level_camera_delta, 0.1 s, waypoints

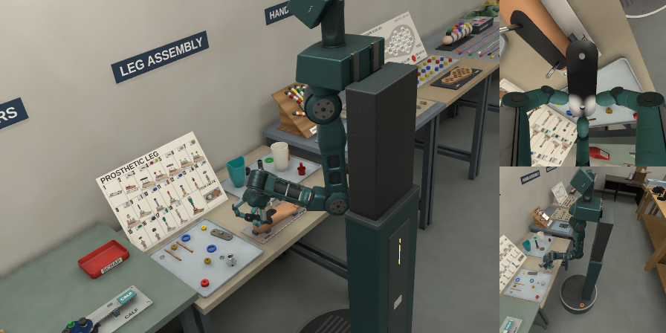R -140 1006 1367, -37 92 14, -39 -2 -92, 42, tips 0 -32 137, 26 15 137, -23 13 135. Base. Camera 1119, -7 50 86, 99 14 0

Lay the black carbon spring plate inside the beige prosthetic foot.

R528499515502449465485t500502499i497496499m501499499 B500500500
